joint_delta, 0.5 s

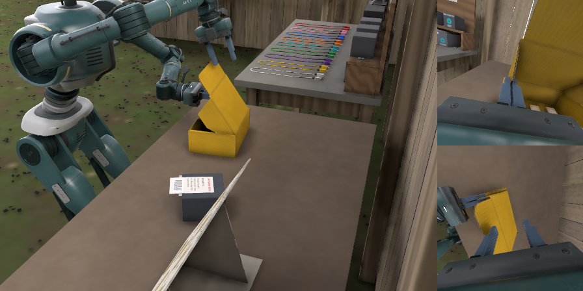R joints 112 -4 -94 69 94 -87 -18, 512 95 276, 35 1 -94, 94 2 35, 54. L joints 36 45 -78 124 -46 -79 93, 482 158 118, 100 5 -1, 5 -100 1, 2. Torso joints 357. Base. Camera 912 -1336 747, -25 85 -47, 96 28 1

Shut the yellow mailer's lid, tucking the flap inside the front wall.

R485516493564483517540500 L501499501499505499497498 B500500500
